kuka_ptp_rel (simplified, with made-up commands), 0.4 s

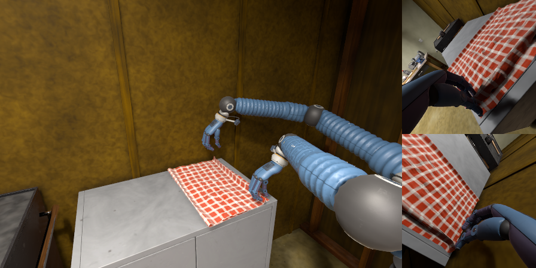R joints -31 104 48 88 97 -71 -13, 698 -719 1010, -14 -21 -97, 94 30 -19, 28, tips 15 20 144, 23 63 142, 6 63 142, -11 64 138. L joints 118 -16 -96 89 78 -97 120, 533 -399 927, -2 0 -100, -96 -28 2, 28, tips 15 -20 144, 23 -63 142, 6 -63 142, -10 -64 137. Torso joints 233. Camera 796 334 1455, -2 -94 -33, -100 2 -1

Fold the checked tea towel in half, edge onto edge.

R: PTP_REL {A1 -0.02, A2 -0.14, A3 -0.07, A4 0.11, A5 -0.08, A6 0.07, A7 -0.02}
R: GRIP(28.4)
L: PTP_REL {A1 -0.37, A2 0.09, A3 0.15, A4 0.04, A5 -0.35, A6 -0.25, A7 -0.06}
L: GRIP(26.1)
L: SET_thumb({thumb_x -0.1, thumb_y -1.7, thumb_z 0.0})
L: SET_index({index_x 0.0, index_y 1.1, index_z 0.0})
L: SET_middle({middle_x 0.0, middle_y 1.5, middle_z 0.0})
L: SET_ring({ring_x 0.0, ring_y 2.0, ring_z 0.0})
